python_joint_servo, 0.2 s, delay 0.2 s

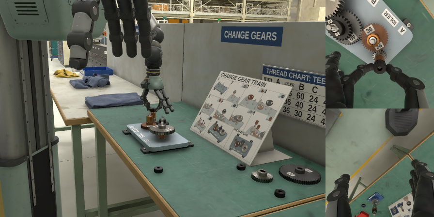R joints -6 123 11 129 -71 28 48, 376 -396 423, 0 0 -100, 0 100 0, 126, tips 0 -75 145, 23 74 147, 0 74 147, -23 74 147. L joints 58 112 -116 122 -35 -15 76, 134 520 107, -1 0 -100, -97 24 1, 22, tips 0 21 144, 23 -85 142, 0 -19 146, -23 -86 142. Torso joints 936. Base. Camera 553 -763 450, -27 93 -25, 96 28 2
right.servo_j([-0.096, 2.139, 0.196, 2.249, -1.247, 0.481, 0.842])
right.gripper.move(0.126)
right.move_thumb(0.000, -0.075, 0.145)
right.move_index(0.023, 0.074, 0.147)
right.move_middle(0.000, 0.074, 0.147)
right.move_ring(-0.023, 0.074, 0.147)
left.servo_j([1.012, 1.959, -2.018, 2.135, -0.614, -0.266, 1.318])
left.gripper.move(0.022)
left.move_thumb(0.000, 0.021, 0.144)
left.move_index(0.023, -0.085, 0.142)
left.move_middle(0.000, -0.019, 0.146)
left.move_ring(-0.023, -0.086, 0.142)
torso.move(0.936)
base.move(0.000, 0.000, 0.000)

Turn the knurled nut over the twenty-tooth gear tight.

left.servo_j([0.878, 1.940, -1.938, 2.142, -0.550, -0.258, 0.375])
left.gripper.move(0.007)
left.move_thumb(0.000, 0.003, 0.137)
left.move_index(0.023, -0.078, 0.145)
left.move_middle(0.000, 0.007, 0.134)
left.move_ring(-0.023, -0.088, 0.140)
